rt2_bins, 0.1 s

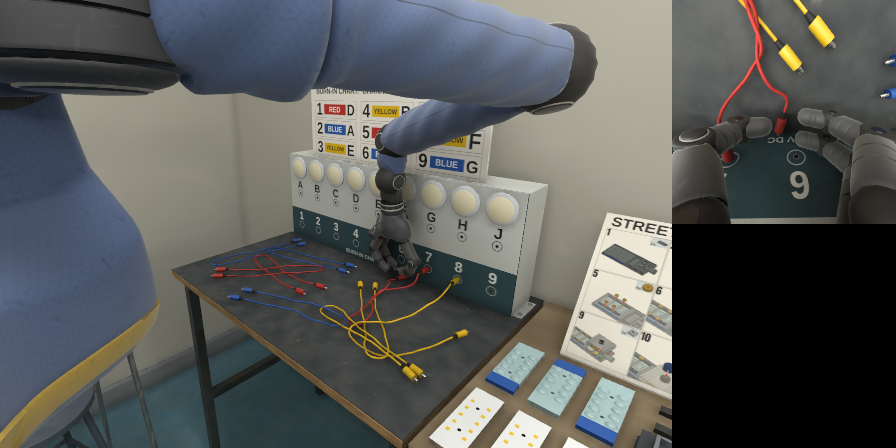R 834 -334 32, 10 -7 -99, 57 82 0, 29, tips 0 -26 159, 15 25 160, -15 25 160. Base. Camera -148 -495 511, 89 30 -33, 32 -95 -1

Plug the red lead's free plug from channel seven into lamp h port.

0 129 128 122 128 128 128 224 128 128 128 128 128 128 128 128 128 128 128 128
